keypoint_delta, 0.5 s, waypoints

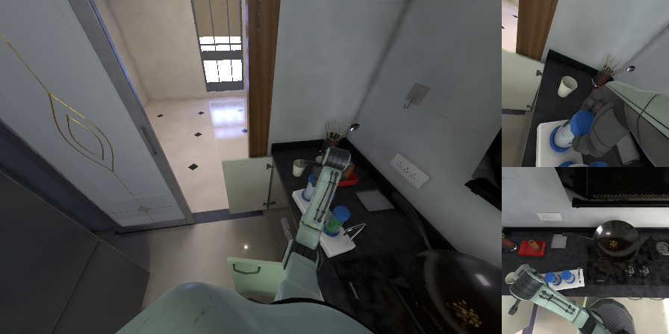R 305 588 532, -1 100 1, 39 0 92, 51, tips 20 20 149, 31 90 150, 8 90 150, -13 50 69. Base. Camera 766, 0 69 72, 100 0 0

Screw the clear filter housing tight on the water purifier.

R498500501477499549528499448t501511499i499494500m499495499r500500499 B500500499
